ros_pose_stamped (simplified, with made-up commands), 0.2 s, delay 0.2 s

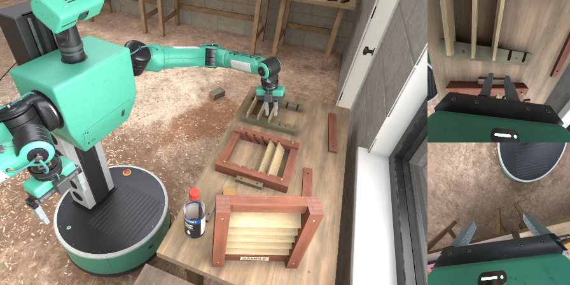R 313 -338 205, 0 0 -100, 0 100 0, 110. L 611 472 104, 22 2 -98, 97 12 22, 26. Base. Camera 866 -566 859, -34 66 -67, 87 48 4
right_pose: {position: {x: 0.3125, y: -0.3385, z: 0.2047}, orientation: {x: 0.000, y: -1.000, z: 0.000, w: 0.001}}
right_gripper: {position: 0.1100}
left_pose: {position: {x: 0.6107, y: 0.4725, z: 0.1042}, orientation: {x: 0.658, y: 0.745, z: 0.080, w: 0.076}}
left_gripper: {position: 0.0258}
base: {forward: 0.0000, left: 0.0000, turn_left: 0.000}

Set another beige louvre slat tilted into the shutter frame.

right_pose: {position: {x: 0.3126, y: -0.3383, z: 0.2048}, orientation: {x: 0.000, y: -1.000, z: 0.000, w: 0.002}}
left_pose: {position: {x: 0.5925, y: 0.5685, z: 0.1010}, orientation: {x: 0.660, y: 0.751, z: 0.019, w: 0.018}}
